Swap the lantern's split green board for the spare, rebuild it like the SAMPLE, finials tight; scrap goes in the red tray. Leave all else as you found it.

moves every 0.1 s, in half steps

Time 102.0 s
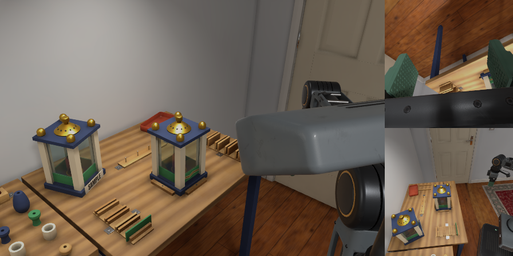C528 R577621427501600500409501458094e569574343

hold
R500494500
R500482500e500482500
R500466500e500464500
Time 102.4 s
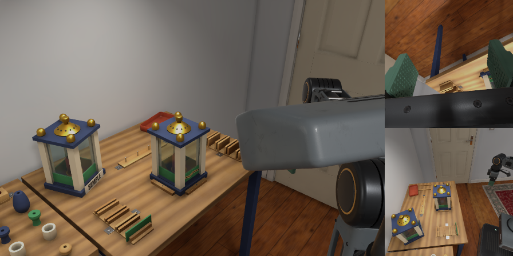C528 R577619427501600500409501458094e569573343

R500452500e500454500
R500446500e500456500
R500450500e500458500
R500458500e500458500
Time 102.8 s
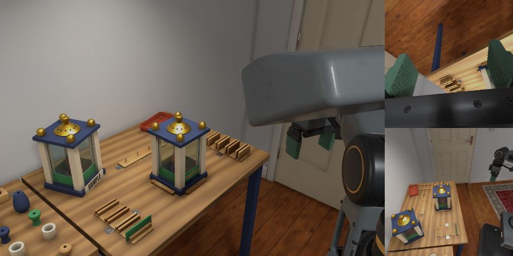C528 R577608427501600500409501458094e569564343

R500462500e500458500
R500464500e500458500
R500476500e500462500
R500490500
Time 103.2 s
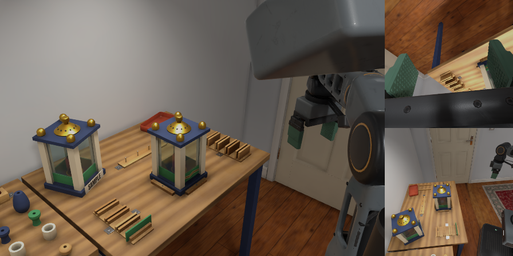C528 R577602427501600500409501458094e569555343

hold
hold
hold
hold
B500500499
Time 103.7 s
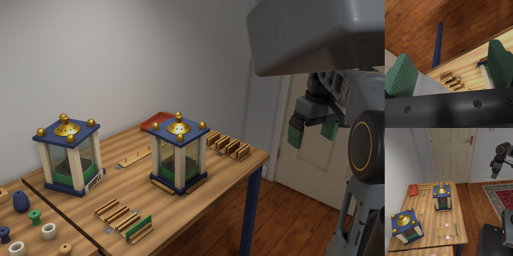C528 R577602427501600500409501458094e569554343

B500500495
B500500487
B500500478
B500500470
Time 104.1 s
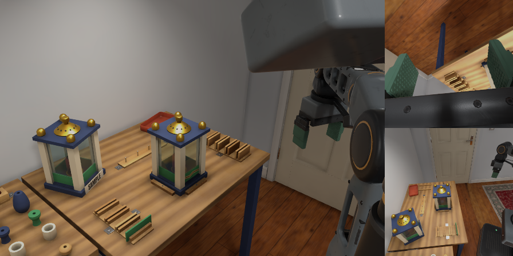C528 R581602427501600500407501462094e570554343

B500500464
R502500501 B500500457
B500500451
B500500444
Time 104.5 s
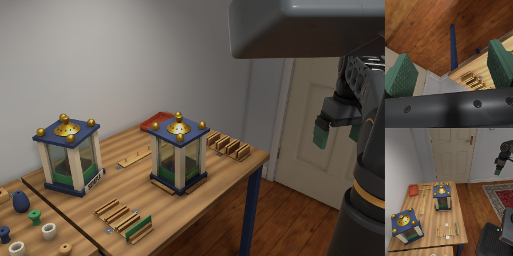C528 R595602426501600500403501475094e572554344

B500500439
B500500433
B500500429
R501500498 B500500425
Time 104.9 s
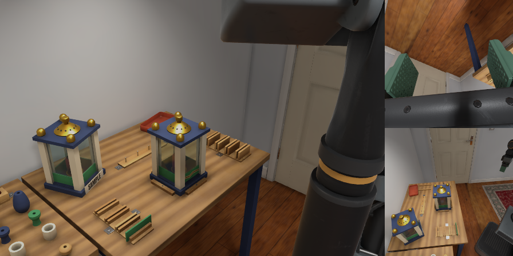C528 R614602420501600499400501495094e575554344

B500500421
B500500418
B500500416
B500500415
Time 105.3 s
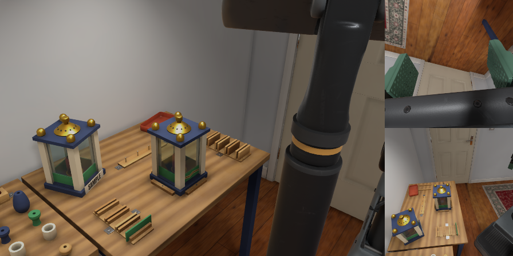C528 R636602407501600499402501519094e580554344

B500500414
B500500414
B500500414
B500500415
